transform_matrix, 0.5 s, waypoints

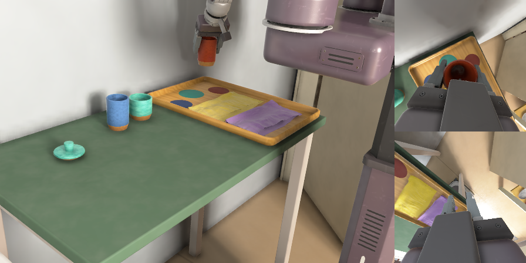R 304 -373 171, 1 0 -100, -60 -80 0, 30. L 532 -160 165, 41 -31 -86, -59 -80 0, 63. Base. Camera -287 925 480, 55 -72 -41, -77 -63 6
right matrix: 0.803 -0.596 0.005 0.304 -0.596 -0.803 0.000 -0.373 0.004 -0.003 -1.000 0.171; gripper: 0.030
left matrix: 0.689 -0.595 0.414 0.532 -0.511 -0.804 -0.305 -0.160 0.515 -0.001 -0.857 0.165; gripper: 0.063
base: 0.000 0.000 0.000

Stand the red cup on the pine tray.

left matrix: 0.631 -0.673 0.387 0.522 -0.573 -0.740 -0.353 -0.230 0.523 0.001 -0.852 0.101; gripper: 0.054
